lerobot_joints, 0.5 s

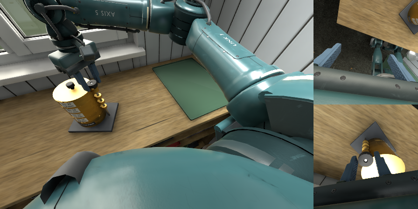R joints 99 13 -86 82 -82 97 -144, 475 -6 1009, 0 1 -100, -55 84 1, 39. L joints 143 67 -108 104 -62 115 -140, 355 349 1157, 0 0 -100, 0 -100 0, 110. Torso joints 349. Base. Head -31 51. Camera 95 -39 1272, 55 -32 -77, -51 -86 0
{"right_j1.pos": 99.2, "right_j2.pos": 13.0, "right_j3.pos": -85.6, "right_j4.pos": 81.7, "right_j5.pos": -81.9, "right_j6.pos": 97.1, "right_j7.pos": -143.5, "right_grip.pos": 36, "left_j1.pos": 142.6, "left_j2.pos": 67.3, "left_j3.pos": -107.6, "left_j4.pos": 104.1, "left_j5.pos": -62.2, "left_j6.pos": 115.1, "left_j7.pos": -140.0, "left_grip.pos": 100, "t1.pos": 349.1, "forward.pos": 0.0, "left.pos": 0.0, "turn_left.pos": 0.0, "pan.pos": -30.6, "tilt.pos": 50.5}

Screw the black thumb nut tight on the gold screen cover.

{"right_j1.pos": 99.2, "right_j2.pos": 13.0, "right_j3.pos": -85.7, "right_j4.pos": 81.7, "right_j5.pos": -81.8, "right_j6.pos": 97.1, "right_j7.pos": -142.7, "right_grip.pos": 26, "left_j1.pos": 142.6, "left_j2.pos": 67.3, "left_j3.pos": -107.6, "left_j4.pos": 104.1, "left_j5.pos": -62.2, "left_j6.pos": 115.1, "left_j7.pos": -140.0, "left_grip.pos": 100, "t1.pos": 349.1, "forward.pos": 0.1, "left.pos": 0.0, "turn_left.pos": 0.0, "pan.pos": -30.5, "tilt.pos": 50.5}
